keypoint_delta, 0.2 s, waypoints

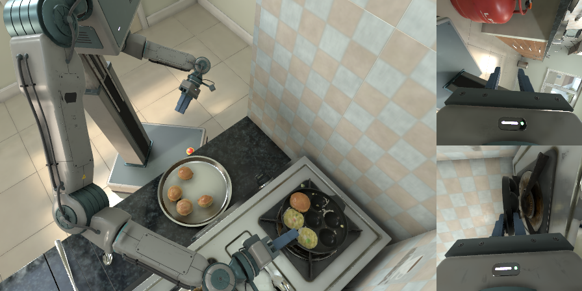R 147 719 140, 84 18 50, -16 98 -10, 18. L -207 987 725, -47 45 -76, -24 -89 -39, 38. Camera 1728, -4 87 48, 100 4 0

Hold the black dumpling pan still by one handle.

R488501505497482499508447506 L499500501501500499501500499
